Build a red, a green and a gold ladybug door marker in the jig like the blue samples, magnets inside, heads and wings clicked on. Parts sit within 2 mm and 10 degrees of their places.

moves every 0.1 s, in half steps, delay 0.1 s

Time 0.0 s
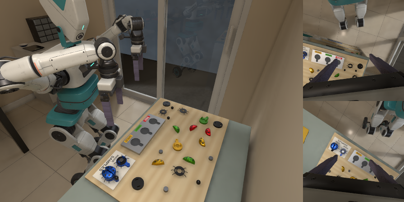C535 R463611384500600500509500600128e394555357 L481608468500600500509500600128e454553537

hold
B503500495
B512500483
B524499467
R502502496 L504502496 B534498452
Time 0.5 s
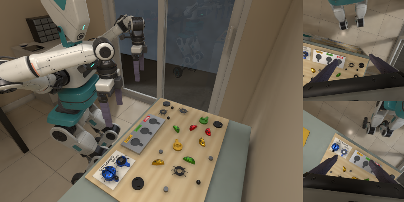C535 R463610379500600500514500599128e393555355 L484608462500600500514500599128e462553533

L502502496 B542498441
B546498434
R500500500 B547497432
B545497435
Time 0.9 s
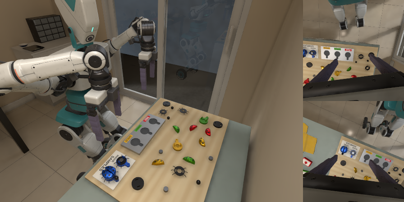C535 R461610359500600500533500595128e387555350 L498608437500600500533500595128e489553511

B540498443
B531499455
B521499470
B509499486
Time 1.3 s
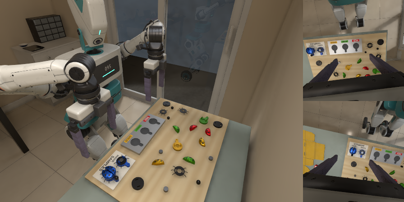C535 R456611346500600500546500589128e382555347 L504608417500600500546500589128e506553491

R502500502 L500498502 B501500501
L500498504 B498500512
B499500521
R500500500 B500500529
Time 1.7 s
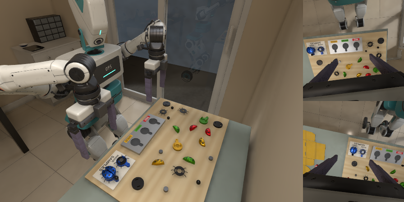C535 R460611347500600500543500590128e386555346 L506608420500600500543500590128e505553494

R500500500 B501500538
R502500502 L500500502 B501500546
L502500502 B501500553
R502500500 B500500560
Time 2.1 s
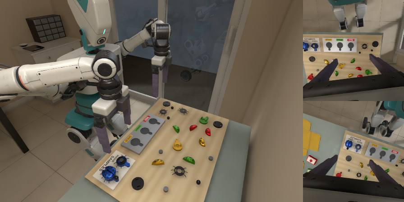C535 R477611355500600500531500595128e403555344 L512608434500600500531500595128e502553507

B500500566
B500500571
B500500575
L500500502 B500500578
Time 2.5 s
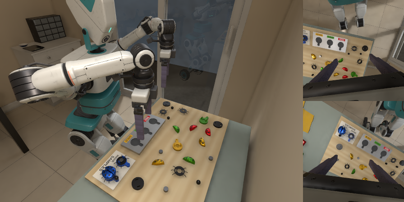C535 R500611372500600500510500600128e431554346 L518608456500600500510500600128e492553526

R500500502 B500500580
B500500580
B500500580
B500500579
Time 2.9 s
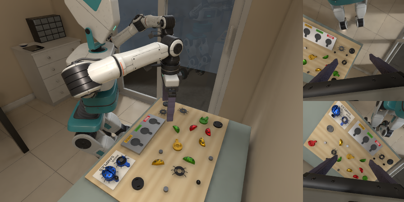C535 R522611398500600500485500599128e461554355 L518608484500600500485500599128e476553545

B500500577
B500500574
B500500570
B500500564
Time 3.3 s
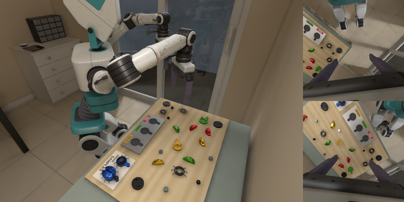C535 R535611425500600500463500593128e486554370 L513608508500600500463500593128e458553558

L500500498 B500500558
R500500498 B500500551
B500500543
B500500535
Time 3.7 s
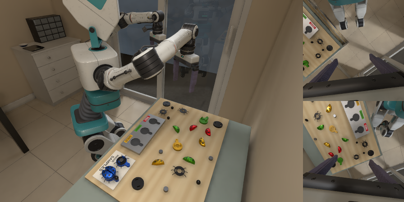C535 R541611446500600500449500586128e501554383 L506608524500600500449500586128e444553565

R500500498 B500500527
L500500498 B500500518
R500500496 B500500508
L502500498
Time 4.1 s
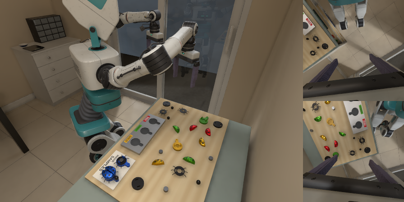C535 R542611453500600500444500583128e506555389 L502608529500600500444500583128e438553566

hold
hold
hold
R500502500 L500502500
R500508500e500508500 L500508500e500508500
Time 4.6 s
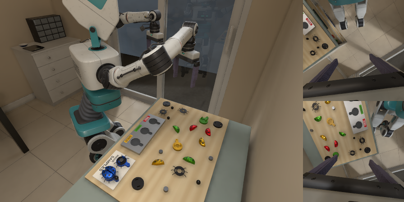C535 R542611453500600500444500583128e505555388 L503608529500600500444500583128e438553566

R500520500e500520500 L500520500e500520500
R500532500e500532500 L500532500e500534500
R500542500e500540500 L500542500e500540500
R500552500e502546498 L500552500e500546502
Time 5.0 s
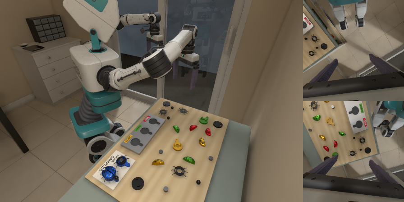C535 R542616453500600500444500583128e506561388 L503614529500600500444500583128e438559566

R500550500e502546498 L500550500e500546502
R500546500e500544500 L500546500e500544502
R500542500e500542500 L500542500e500542500
R500542500e500542500 L500542500e500542500
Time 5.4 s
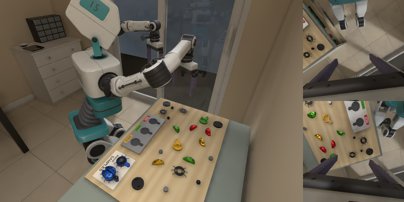C535 R542627453500600500444500583128e506571388 L503624529500600500444500583128e438569567

R500542500e500542500 L500542500e500542500
R500540500e500542500 L500540500e500542500
R500540500e500540500 L500540500e500542500
R500538500e500540500 L500540500e500540500
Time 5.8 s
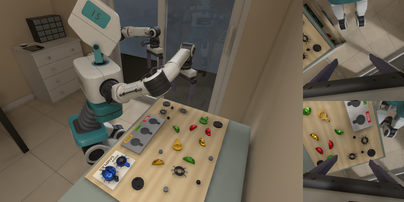C535 R542636453500600500444500583128e506580388 L503633529500600500444500583128e438578567

R500540500e500540500 L500540500e500540500
R500540500e500540500 L500538500e500540500
R500540500e500540500 L500538500e500540500
R500538500e500540500 L500540500e500540500
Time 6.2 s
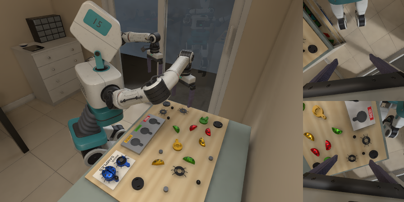C535 R542645453500600500444500583128e506589388 L503642529500600500444500583128e438587567

R500534500e500538502 L500536500e500538498
R500524500e498532504 L500524500e498532494
R500510500 L500510498
hold
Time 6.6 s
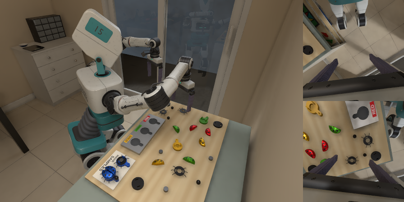C535 R542652453500600500444500583128e505596388 L503649529500600500444500583128e438594566

hold
L500502502
hold
R500500500500500500460
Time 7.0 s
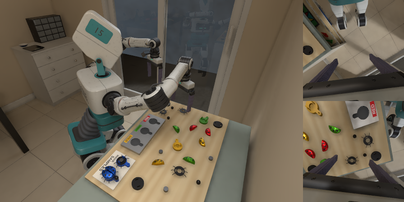C535 R542651453500600500444500583128e505595388 L503649529500600500444500583128e438593566

R499492486500504500460 L489500515
R497480466500508500460 L477500534
R491478437500516500500 L462500555
R487484409500524500460 L451500571
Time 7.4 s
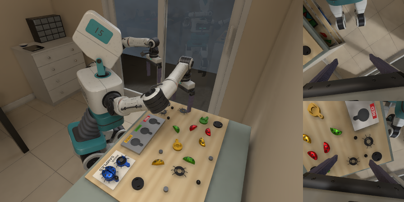C535 R542648447500600500448500585111e503598383 L499649534500600500444500583128e433594573

R486492391498530500466 L442500584
R485496383498536500500e469572433 L437500592e425508563
R486500397498534502500e468556447 L444500582e434506549
R488500419498528502500e463524463 L455500563e449508534
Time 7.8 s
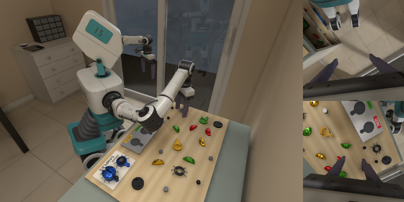C535 R539647424501600501469499595067e496613368 L487649553501600500444501583128e418595586

R491500431498526502500e454500470 L464502553e460510527
R491500429496528500500e446490472 L464502551e460510525
R490500415496534500500e426474470 L464500553
R487500401498540500500e403450477 L462500557
